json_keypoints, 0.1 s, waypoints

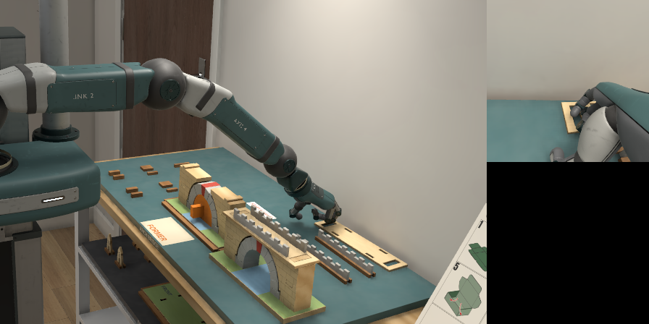R 14 780 28, -40 17 -90, 51 86 -6, 35, tips 16 13 111, 15 82 112, 6 44 74. Base. Camera 1223 -181 732, -80 49 -35, 50 86 7
{"arm": {"points": [61.3, 759.6, 135.8, -0.3, 756.2, 29.3, 27.7, 803.5, 25.9], "thumb": [15.6, 12.5, 111.5], "index": [15.1, 81.7, 111.8], "middle": [6.2, 43.6, 74.1]}, "base": [0.0, 0.0, 0.000]}

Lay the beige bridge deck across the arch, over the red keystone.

{"arm": {"points": [40.2, 758.9, 135.6, -20.3, 753.7, 28.5, 7.8, 801.0, 24.5], "thumb": [15.6, 12.3, 111.4], "index": [15.3, 81.6, 112.7], "middle": [6.2, 44.2, 74.0]}, "base": [0.2, 0.0, 0.000]}
